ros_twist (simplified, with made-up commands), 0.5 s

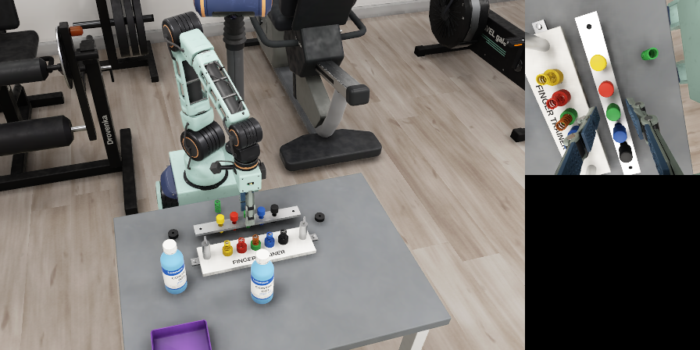R 318 73 961, 1 0 -100, -100 0 -1, 50. Base. Camera 1325 -162 2034, -72 20 -67, 26 97 1

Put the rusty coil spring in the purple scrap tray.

twist: {linear: {x: 0.051, y: -0.001, z: 0.083}, angular: {x: 0.00, y: 0.00, z: 0.00}}
gripper: {position: 0.034}
cmd_vel: {linear: {x: 0.000, y: 0.000}, angular: {z: 0.000}}
